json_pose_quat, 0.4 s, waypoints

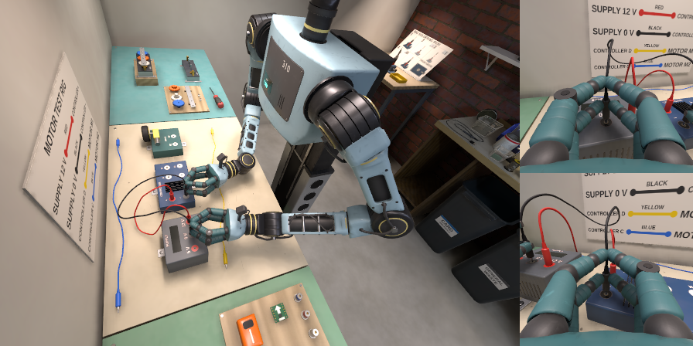R 369 48 92, 95 30 5, 29 -96 2, 0, tips 19 -4 132, 19 7 132, -19 10 131, -19 -11 131. L 378 209 122, 98 -21 6, -21 -98 1, 0, tips 18 4 131, 19 -6 132, -19 -11 131, -19 10 131. Base. Camera 422 521 703, -36 -57 -74, -92 35 18
{"right": {"position": [0.369, 0.048, 0.092], "rotation": [0.102, -0.681, -0.109, -0.717], "gripper": 0.000, "thumb": [0.019, -0.004, 0.132], "index": [0.019, 0.007, 0.132], "middle": [-0.019, 0.010, 0.131], "ring": [-0.019, -0.011, 0.131]}, "left": {"position": [0.378, 0.209, 0.122], "rotation": [0.078, 0.683, -0.068, 0.723], "gripper": 0.000, "thumb": [0.018, 0.004, 0.131], "index": [0.019, -0.006, 0.132], "middle": [-0.019, -0.011, 0.131], "ring": [-0.019, 0.010, 0.131]}, "base": [0.000, 0.000, 0.000]}

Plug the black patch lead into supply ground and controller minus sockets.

{"right": {"position": [0.370, 0.048, 0.087], "rotation": [0.106, -0.683, -0.112, -0.714], "thumb": [0.019, 0.010, 0.124], "index": [0.019, -0.017, 0.119], "middle": [-0.019, -0.009, 0.121], "ring": [-0.019, 0.009, 0.121]}, "left": {"position": [0.378, 0.208, 0.117], "rotation": [0.079, 0.682, -0.069, 0.724], "thumb": [0.018, -0.009, 0.124], "index": [0.019, 0.017, 0.119], "middle": [-0.019, 0.010, 0.120], "ring": [-0.019, -0.012, 0.120]}, "base": [0.001, 0.000, 0.000]}
